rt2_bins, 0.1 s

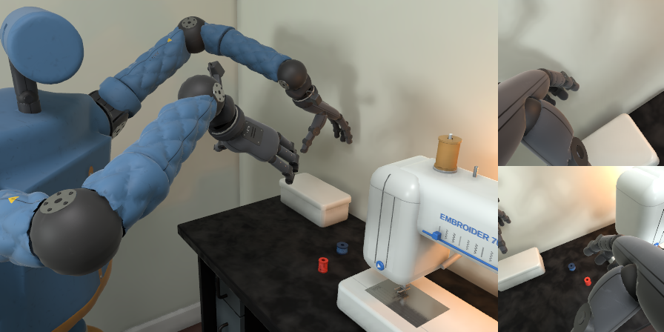R 506 109 307, -26 65 -72, 97 14 -22, 96, tips 17 -26 116, 31 119 115, 6 121 116, -19 120 113. L 623 445 222, 0 0 -100, -71 -71 0, 96, tips 17 24 117, 30 -117 117, 6 -118 118, -19 -118 115. Camera 684 -707 628, -21 90 -38, 97 23 -1

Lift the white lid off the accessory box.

0 128 128 123 128 128 128 0 128 128 128 128 128 128 128 128 128 128 128 128 128 128 123 128 128 128 0 128 128 128 128 128 128 128 128 128 128 128 128
